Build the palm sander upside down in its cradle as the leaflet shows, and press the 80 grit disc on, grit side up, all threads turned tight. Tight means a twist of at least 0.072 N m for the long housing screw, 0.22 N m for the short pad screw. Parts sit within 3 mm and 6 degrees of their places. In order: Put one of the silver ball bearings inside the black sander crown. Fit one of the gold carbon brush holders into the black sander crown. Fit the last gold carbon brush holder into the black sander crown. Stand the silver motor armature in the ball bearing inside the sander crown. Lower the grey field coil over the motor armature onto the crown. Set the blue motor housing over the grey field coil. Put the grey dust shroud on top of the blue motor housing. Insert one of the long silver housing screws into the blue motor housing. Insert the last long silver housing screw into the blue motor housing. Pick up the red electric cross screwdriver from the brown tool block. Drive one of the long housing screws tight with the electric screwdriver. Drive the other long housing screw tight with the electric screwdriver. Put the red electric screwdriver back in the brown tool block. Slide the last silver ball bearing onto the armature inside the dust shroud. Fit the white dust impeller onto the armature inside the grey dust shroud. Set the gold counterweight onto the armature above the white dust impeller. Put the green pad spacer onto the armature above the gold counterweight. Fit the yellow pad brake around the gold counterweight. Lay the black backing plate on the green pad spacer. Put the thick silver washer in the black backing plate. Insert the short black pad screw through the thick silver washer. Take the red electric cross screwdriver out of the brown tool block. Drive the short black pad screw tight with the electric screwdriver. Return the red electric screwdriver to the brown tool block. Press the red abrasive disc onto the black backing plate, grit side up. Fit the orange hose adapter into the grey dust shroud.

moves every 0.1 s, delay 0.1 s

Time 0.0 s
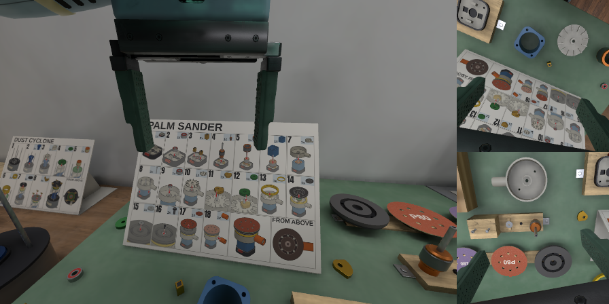C520 R591513289500600500400500494110e615485220 L492513289500600501400500495110e428495266 E497520

hold
R500498500 L500498500
R500495499e502497500 L500494499e500495499
R500490499e503492500 L500490498e500490498
R500485499e503487500 L500485499e500485497
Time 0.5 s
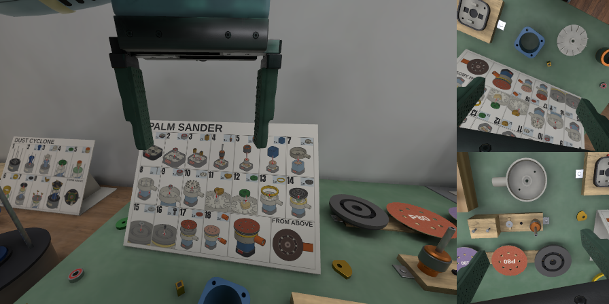C520 R591513289500600500400500494110e615486221 L492513289500600501400500495110e428495266 E497520

R500481499e502483500 L500481500e501481496
R500477500e500480499 L500478500e502478495
R500474500501500500500e498478500 L500475500501500500500e503477494
R500475500e498479500 L500475500e503478494
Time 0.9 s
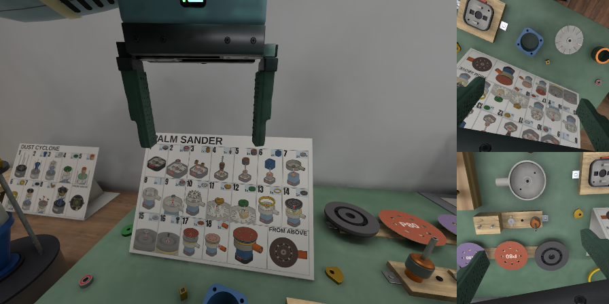C520 R591512292500600501400500494110e615487224 L491512292500600502400500495110e429495267 E497520

R500479500e499480500 L500478500e503479495
R500481500e499481500 L500481500e502480496
R500480500e499481500 L500480500e502481496
R500481500e499481500 L500481500e502481496
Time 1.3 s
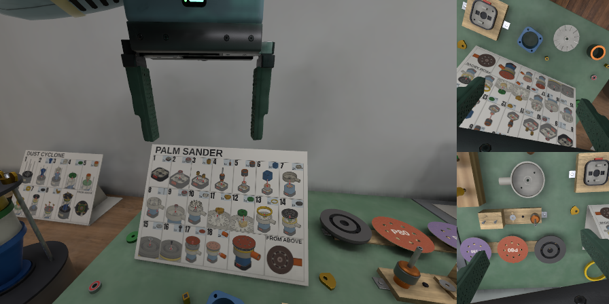C520 R591511294500600501400500494110e614487226 L491512295500600502400500495110e430495267 E497520

R500480500e499481501 L500480500e502480496
R500480500e499481501 L500481500e502480496
R500481500e499481500 L500481500e502481496
R500482500e499481500 L500481500e502481497
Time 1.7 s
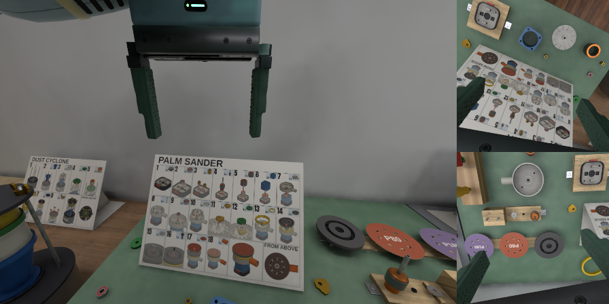C520 R591511297500600501400500494110e614488228 L491512297500600502400500495110e430495268 E497520

R500480500e499481500 L500480500e502480496
R500480500e499481500 L500480500e502480496
R500479500e499480500 L500479500e502480496
R500479500e499480500 L500479500e502479496
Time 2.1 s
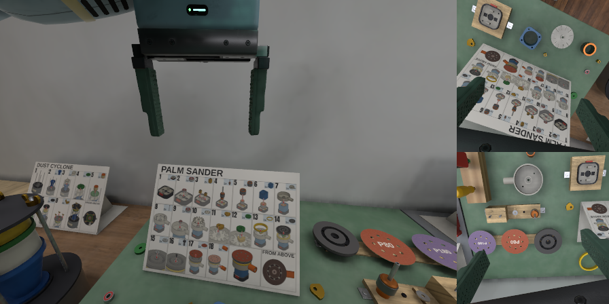C520 R590511299500600501400500494110e613488231 L491511299500600502400500495110e431495268 E497520

R500478500e499479499 L500479500e502479496
R500480500e499479499 L500480500e501480497
R500479500e499478498 L500479500e502479496
R500479500e499478498 L500479500e502478496
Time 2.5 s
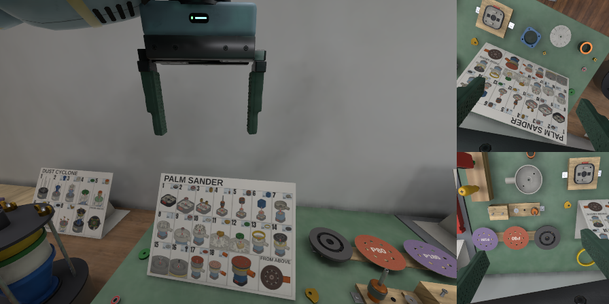C520 R590512302500600501400500494110e612488234 L491512302500600502400500495110e432496270 E497520

R500479500e499478499 L500479500e502479496
R500480500e500478498 L500480500e502480496
R500481500e500478498 L500481500e502481497
R500483501e500478498 L500484501e501481497
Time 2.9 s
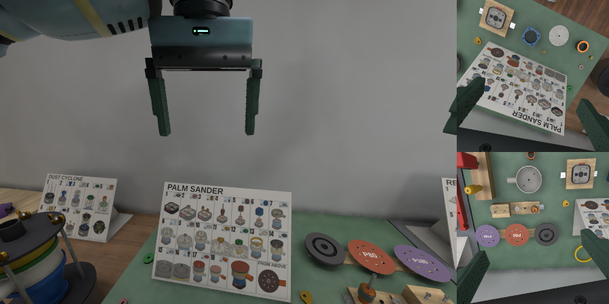C520 R590514307499600501400500494110e612489238 L491514307500600502400500495110e433498273 E497520

R500488501e501480499 L500488501e499482497
R500494502e501488501 L500494502e500490498
R500499502499500500500e500496503 L500499502499500500500e501497500
R500501502 L500502502
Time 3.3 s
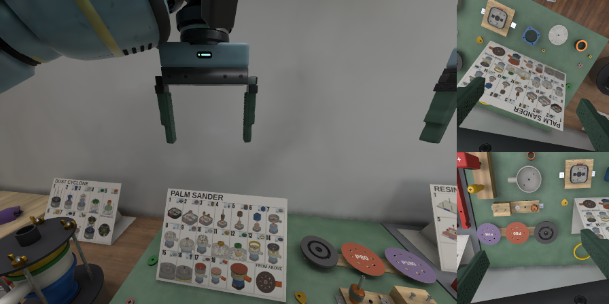C520 R590518312500600500400500494110e612491242 L490518312500600501400500495110e432500276 E497520

hold
hold
R500498498
L500498499 E500501
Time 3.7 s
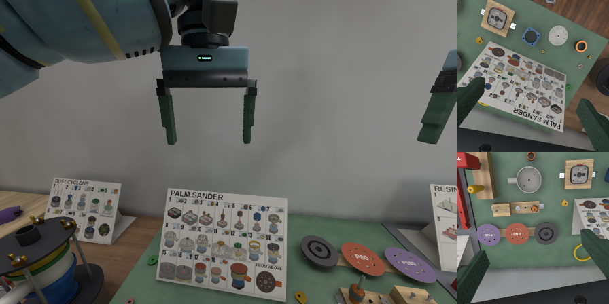C520 R590518312500600500400500494110e612491242 L490518312500600501400500495110e432500276 E497520

E502514
E507540
E511566
E513577
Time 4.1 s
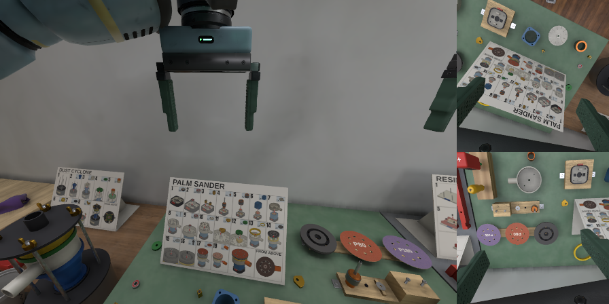C528 R592515310500600500400500496110e612488240 L492515313500600501400500497110e434497278 E499528

E511565
hold
hold
hold
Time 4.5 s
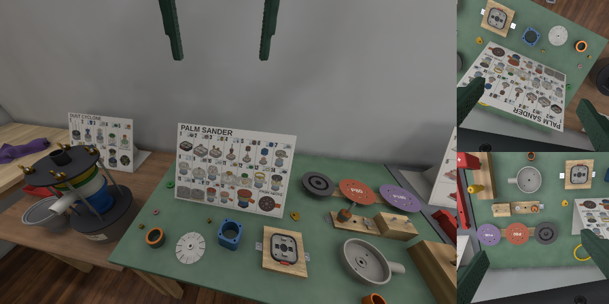C541 R594509309500600500400500500110e612483238 L495510315500600501400500500110e435492282 E501540

hold
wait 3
E494499
E474494
E449487
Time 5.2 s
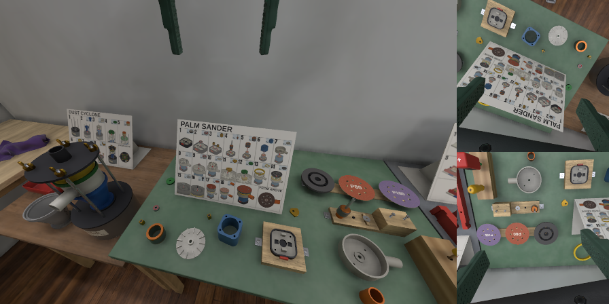C540 R592509311500600500400500497110e612483242 L493510314500600501400500497110e434492280 E499540

E434483
E441485
hold
hold
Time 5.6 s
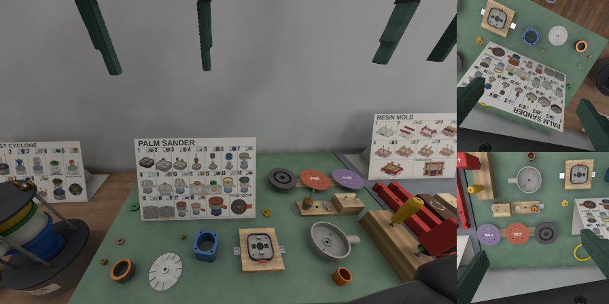C537 R569511331500600500404500472110e605484268 L472511310500600501404500473110e423493262 E485537

hold
hold
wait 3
B500499499
B498495496
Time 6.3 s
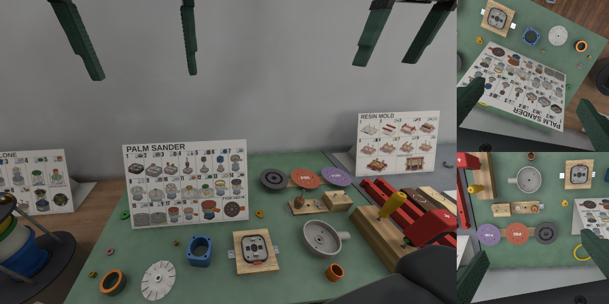C537 R567511332500600500404500471110e605484270 L470511309500600501404500471110e423493261 E484536

B496488492
B494482488
B493476484
B491472481
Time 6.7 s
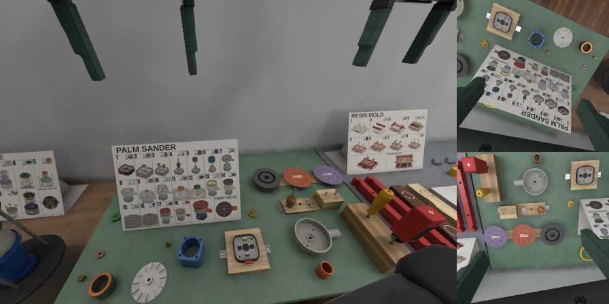C537 R567511332500600500404500471110e605484270 L470511309500600501404500471110e423493261 E484536

B490469479
B489467478
B489466477
B489467477
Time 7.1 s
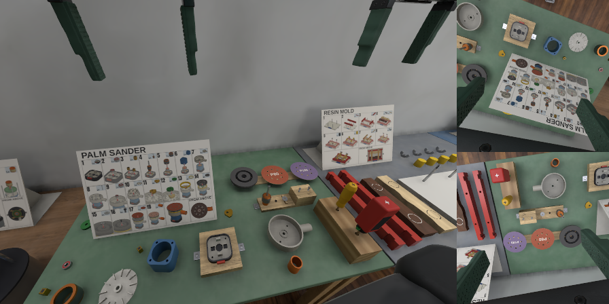C537 R567511332500600500404500471110e605484270 L470511309500600501404500471110e423493261 E484536

B490469478
B491472481
B492476484
B493481487
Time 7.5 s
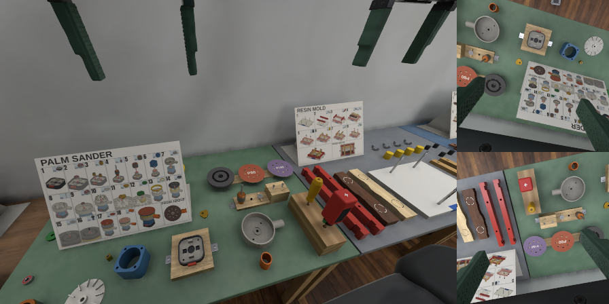C537 R567511332499600500404499471110e604484270 L470511309500600501404500471110e422493261 E484536

B496486490
B498493495
hold
hold
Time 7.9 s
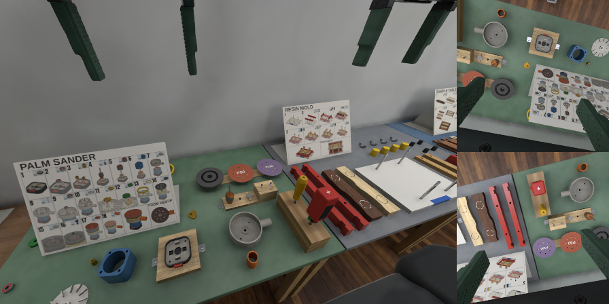C537 R567511332499600500404499471110e604484270 L470511309500600501404500471110e422493260 E484536

hold
hold
hold
hold
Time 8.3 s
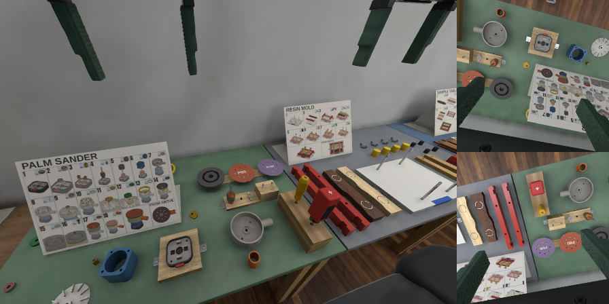C537 R567511332500600500404500471110e604484270 L470511309500600501404500471110e422493261 E484536

hold
hold
L488506497e486497493
L476514495500500500493e471499489
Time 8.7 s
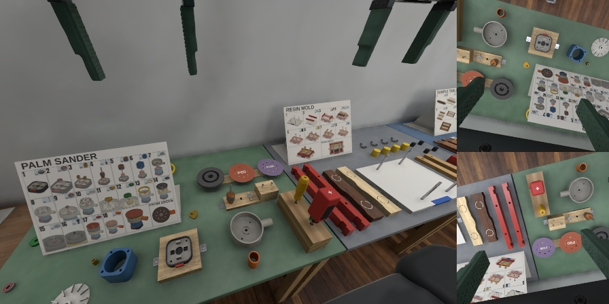C537 R567511332499600500404499471110e604484270 L468512309499600501404500472110e420493259 E484536

L465524493500499500500e458508488
L458534491500498500489e451516489
L455539491500497500500e449520486
L455539490499497500491e452523484
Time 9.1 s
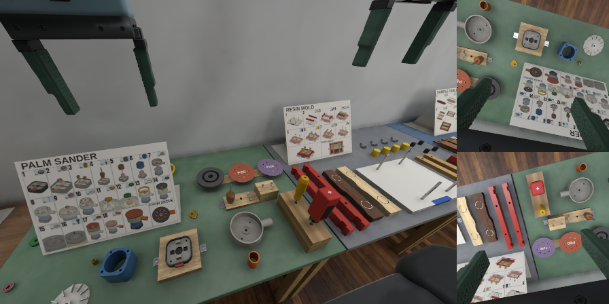C537 R567511332499600500404499471110e605484270 L451526305500600502405500469095e400498254 E484536

L456540490499497500500e456525483
L457541491500497500491e459526481
L457541491500497500500e462525478
L456541490499497500490e466525477
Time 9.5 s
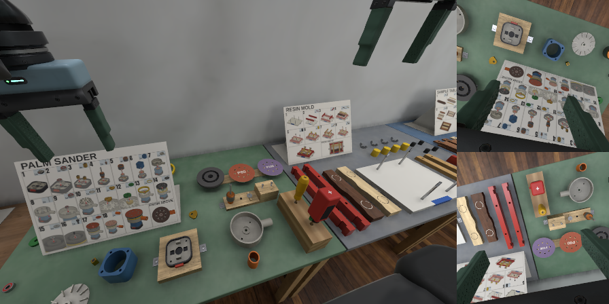C537 R567511332499600500404499471110e604484270 L432544301500600501406500465077e382509245 E484536

L456541490499497500500e469526476
L457541490500497500489e471527474
L457541490500497500500e475526474
L456541491500497500490e478525473
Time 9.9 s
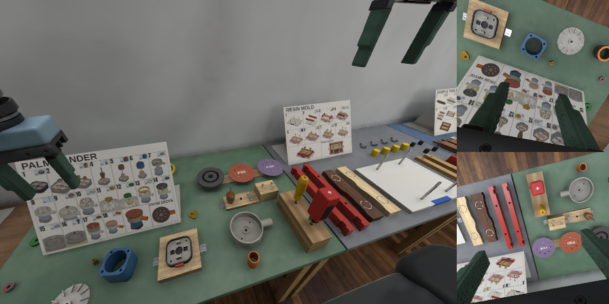C537 R567511332499600500404499471110e604484270 L413562296500600501408500460056e369521234 E484536

L456541491500496500500
L457540490500496500492
L457541490499497500500
L456541490499497501500
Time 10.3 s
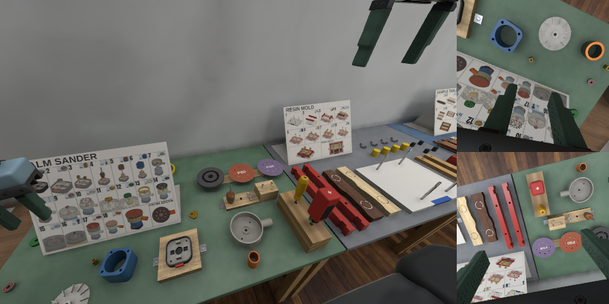C537 R567511332499600500404499471110e604484270 L394580292501600500410501456038e362533222 E484536

L456541491500497501500
L457541491500497500500
L457541490500497500500e495514481
L457542490500497500500e496512482
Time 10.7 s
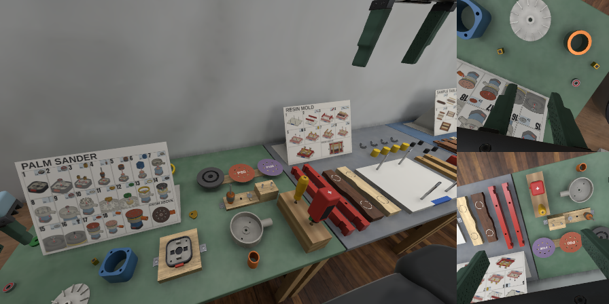C537 R567511332499600500404499471110e605484270 L374599287500600500413500452038e359541212 E484536

L457542491500497500500e497513486
L458542491500497501500e498513490
L461542491e499512495
L465542492e500509499
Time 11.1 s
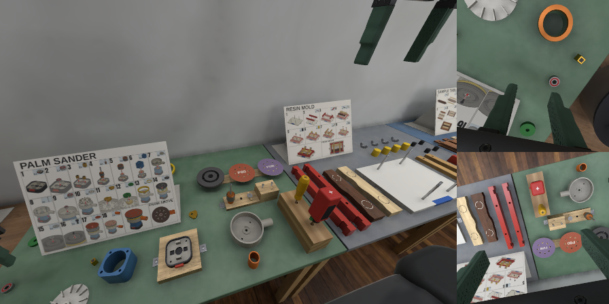C537 R567510332499600500404500471110e604484270 L356617283500600499414500448038e358545208 E484536

L474536494
L485527497
L494514499
L498504500
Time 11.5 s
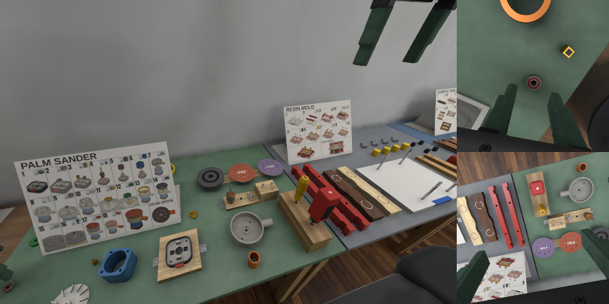C537 R567511332500600500404500471110e604484270 L348629281500600499414500448038e358549209 E484536

hold
hold
L501511500
L501522499
L500524499
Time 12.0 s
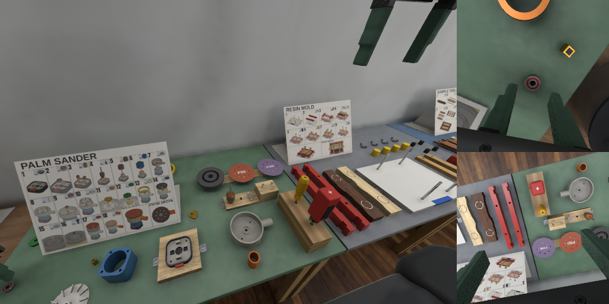C537 R567511332500600500404500471110e604484270 L348632281500600500414500448038e358550210 E484536

L500519500500499500462
L501510500
L500503500
hold
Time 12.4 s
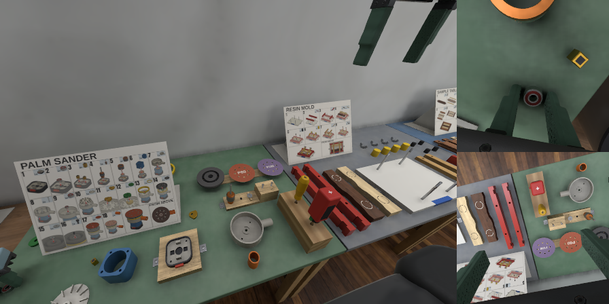C537 R567511332500600500404500471110e604484270 L348639281500600500415500448021e359552212 E484536

hold
hold
L503487500
L508474502500501500500
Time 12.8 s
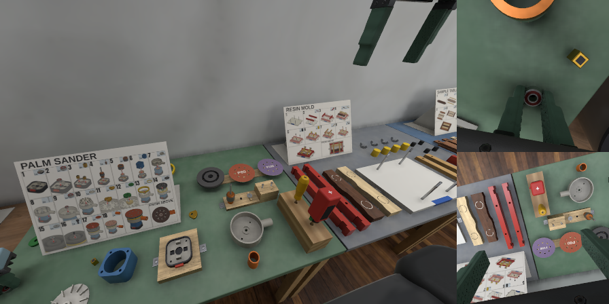C537 R567511332500600500404500471110e604484270 L349637281500600500415500448020e358551211 E484536

L523469505500502500500
L538471507500502500500
L549477509500503500500e501490506
L555483511500504499500
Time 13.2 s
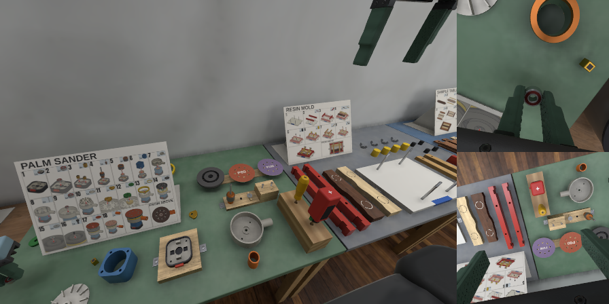C537 R567511332500600500404500471110e604484270 L364625284500600500413500451020e358548211 E484536

L557489512500504499500
L559493511500504500500
L559493511500504500500e507495529
L559493511500505499500e509494532
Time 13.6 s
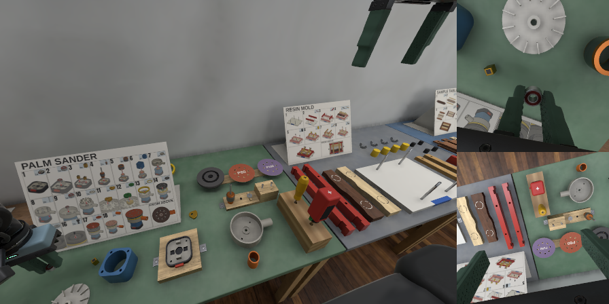C537 R567511332500600500404500471110e604484270 L389621289499600500410500456020e360546221 E484536

L559493511500505499500e513495537
L559493512500505500500e516496540
L559493512500505500500e519496541
L559493511500504499500e522496541
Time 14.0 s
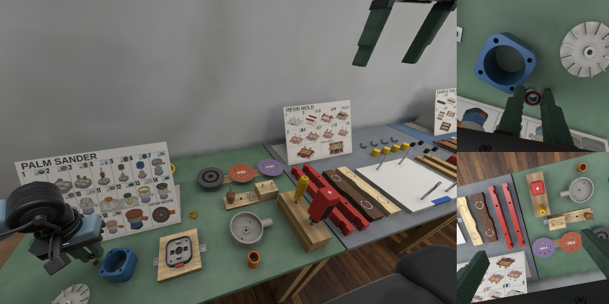C537 R567511332500600500404500471110e604484270 L415618295500600500407500463020e367544238 E484536

L558493511500504499500
L558494511500504500500
L559498511500504500500
L558503511500504500500e538502539
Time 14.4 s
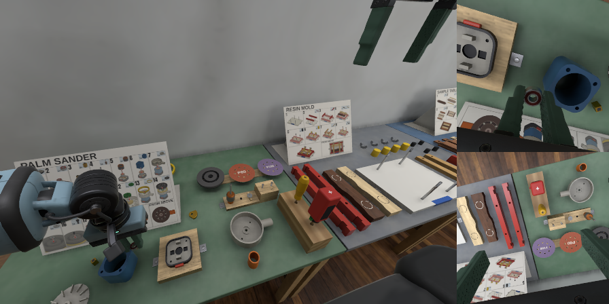C537 R567510332500600500404500471110e604484270 L441615299500600500405500469020e380543257 E484536

L551513509e536506533
L541521507501502499500e531512525
L525527504
L512524503
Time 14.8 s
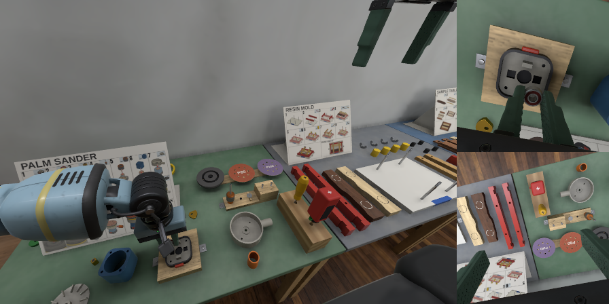C537 R567511332500600500404500471110e604484270 L459624303500600500404500472020e393548268 E484536

L504515501
L500505500
hold
hold
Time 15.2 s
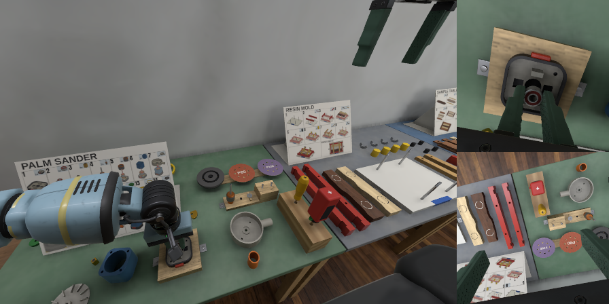C537 R567511332500600500404500471110e604484270 L460628303500600500404500472020e394550269 E484536

L500500500
L500502500
L500504499
L500505499
L501505499
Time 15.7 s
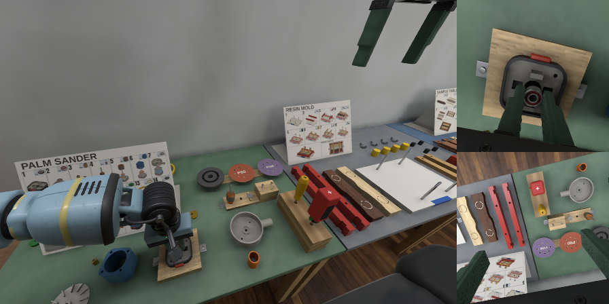C537 R567511332500600500404500471110e604484270 L460629303500600500404500472020e394551269 E484536

L501505500
L500504500
L500504500
L500505499
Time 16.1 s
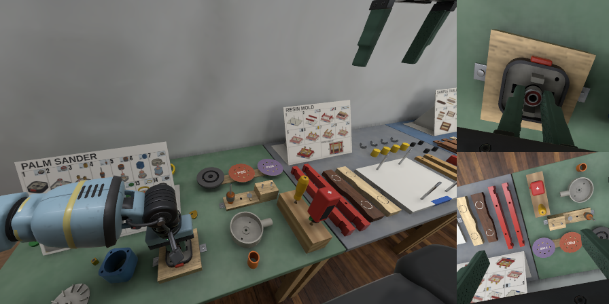C537 R567511332500600500404500471110e604484270 L460631303500600500404500472020e395552269 E484536

L500505499
L500505500
hold
hold
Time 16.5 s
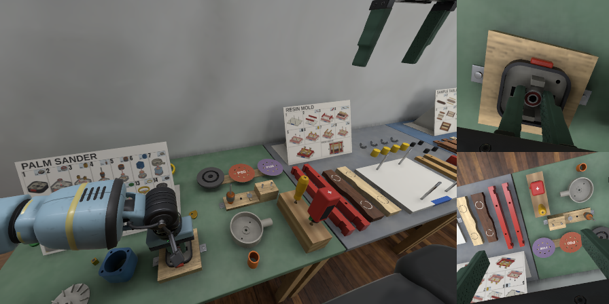C537 R567511332500600500404500471110e604484270 L460633303500600501404500472020e395553270 E484536

hold
L500501500
L500500499500500500510
hold
L500500500
hold
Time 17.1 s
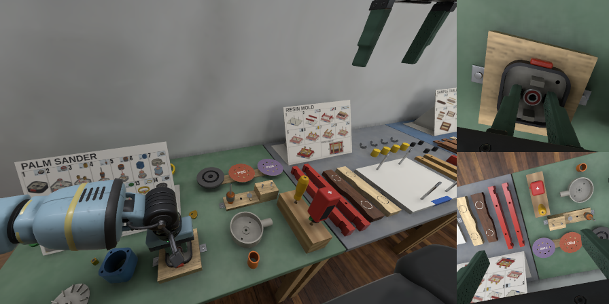C537 R567511332500600500404500471110e604484270 L460633303500600501404500472030e395553269 E484536

L500498500
L499489500
L495480500500499500500
L481478499499496500500
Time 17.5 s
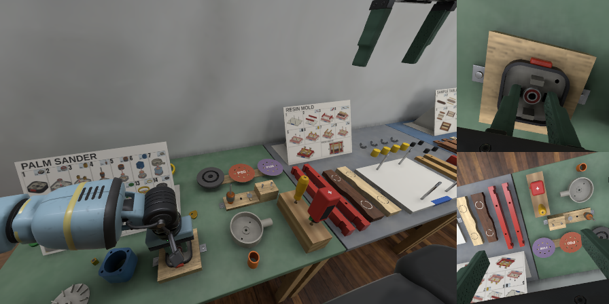C537 R567511332500600500404500471110e604484270 L460629303500600501404501472030e394550269 E484536

L465481497499493500500
L453485496500489500500e467487473
L447487495500486500500e465488467
L444488495500483500500e466491464
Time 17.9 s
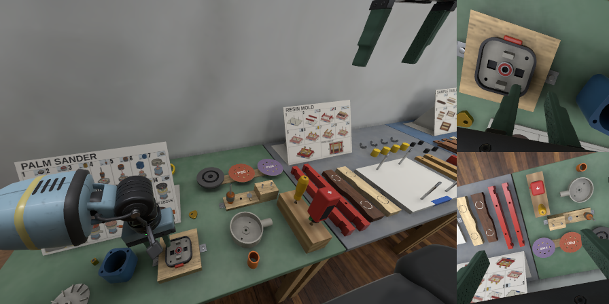C537 R567511332499600500404499471110e605484270 L444622301500600500409501459030e380545257 E484536

L444489495500482501500
L445490494499482501500
L445489495500483500500
L447494496500484500500
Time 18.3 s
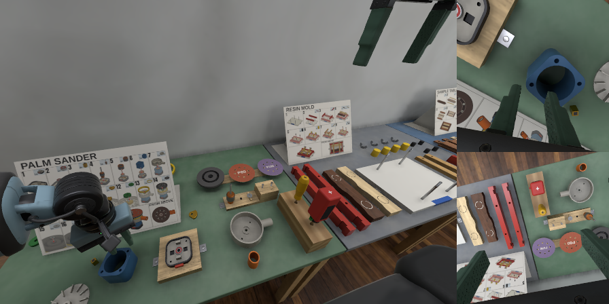C537 R567511332499600500404499471110e604484270 L419616298500600500423500436030e368543240 E484536

L452501496500487500500e486498472
L462512497499489501500e491503481
L474522498500492501500e495509489
L485527498500496500500e498511496
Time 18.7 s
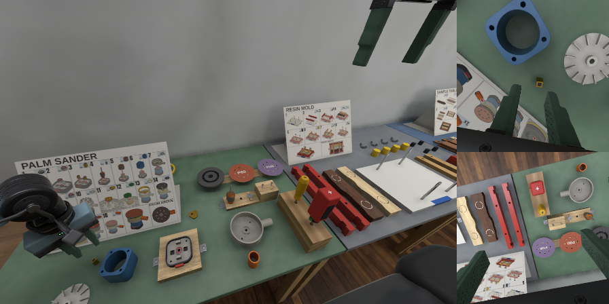C537 R567511332499600500404500471110e604484270 L400619297500600500436500423030e364545231 E484536

L493524499500498500500
L498514500
L500504500
hold
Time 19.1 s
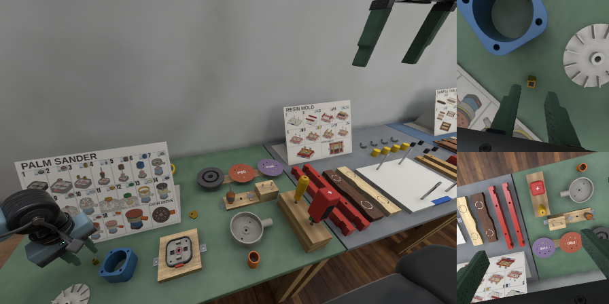C537 R567511332500600500404500471110e604484270 L397627296500600500439500421030e364548231 E484536

hold
L500511501500498500500
L500522502500497500500
L500523501500498500500
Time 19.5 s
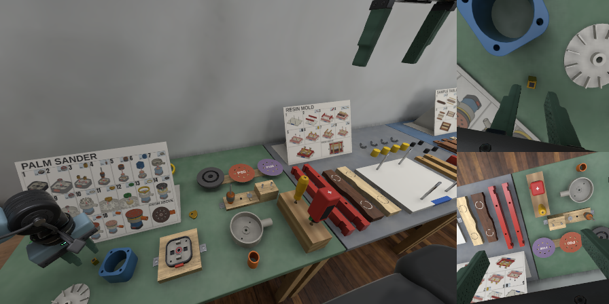C537 R567511332500600500404500471110e604484270 L397630297500600500440500420030e364550233 E484536

L500518500500499500470
L500511500
hold
L500500500
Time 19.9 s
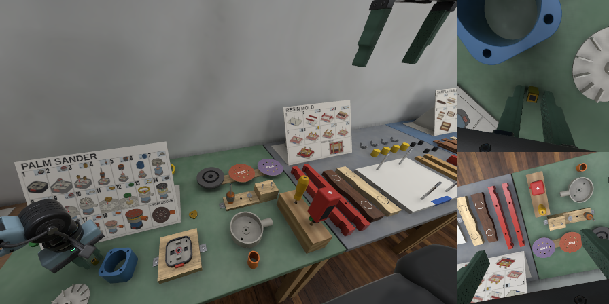C537 R567511332500600500404500471110e604484270 L397637297500600500441500419011e365552234 E484536

hold
hold
L501485500500501500500
L502469501500502500500
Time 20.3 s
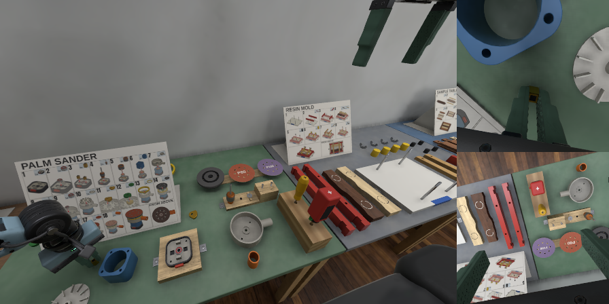C537 R567511332500600500404500471110e604484270 L398635297500600500441500419011e364551233 E484536

L508458501500506500500e499480498
L514455501500509500500
L524461503500511500500
L534473504499512500500
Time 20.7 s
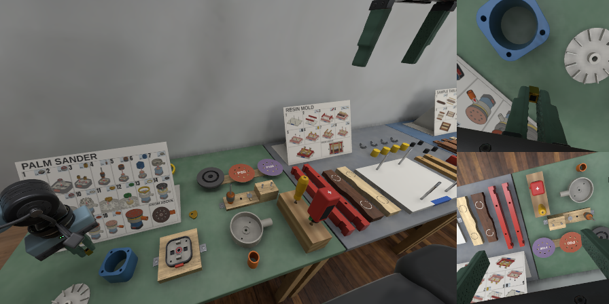C537 R567511332500600500404500471110e604484270 L404617298500600501431501427011e364544233 E484536

L545488505499514500500
L552500505500515500500
L558506505500516500500e524499538
L561507506500517500500e530499541
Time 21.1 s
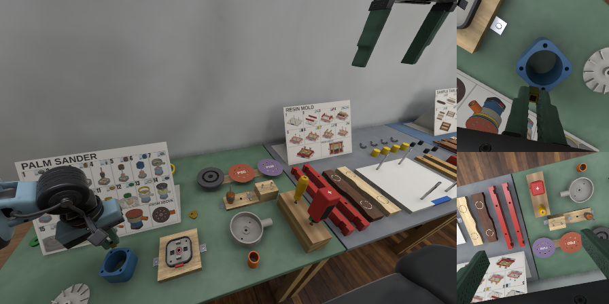C537 R567511332500600500404500471110e604484270 L426615300500600500417500444011e372542247 E484536

L562508506500517500500e534503541
L561509507500516499500e537506539
L560512506500514499500e541508537
L556514505501512499500
